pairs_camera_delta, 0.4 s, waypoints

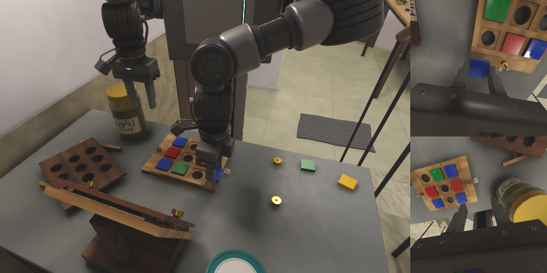R -171 -96 649, 4 77 64, -93 -21 30, 49. L 25 89 600, 4 76 65, 38 -61 70, 37. Base. Camera 517, -4 -76 -65

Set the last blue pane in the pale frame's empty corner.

R: position x=+1 y=+0 z=-1 rotation rx=+0.0 ry=+0.2 rz=+0.1 | L: position x=-46 y=-8 z=+27 rotation rx=+0.0 ry=-0.9 rz=-0.7 grip=-37 | base forward=+0 left=+0 turn_left=+0.1
